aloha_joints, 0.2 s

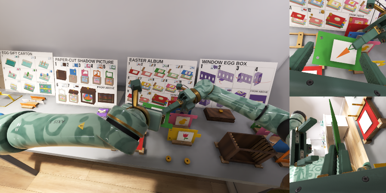R joints 38 66 -32 100 -61 85 -36, 442 -237 168, -4 97 -24, 30 -22 -93, 6. L joints 95 3 -87 119 61 -95 -75, 431 -156 215, 61 -55 -57, -67 -74 0, 90. Torso joints 261. Base. Head -22 39. Camera 178 -33 507, 72 -29 -63, -38 -93 0
[1.661, 0.060, -1.519, 2.078, 1.072, -1.654, -1.312, 0.82, 0.661, 1.155, -0.564, 1.748, -1.063, 1.480, -0.627, 0.05, 0.261, 0.000, 0.000, 0.000, -0.388, 0.680]

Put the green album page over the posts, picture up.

[1.661, 0.060, -1.519, 2.078, 1.072, -1.653, -1.312, 0.82, 0.653, 1.093, -0.578, 1.728, -1.017, 1.453, -0.537, 0.00, 0.261, 0.000, 0.000, 0.000, -0.387, 0.680]
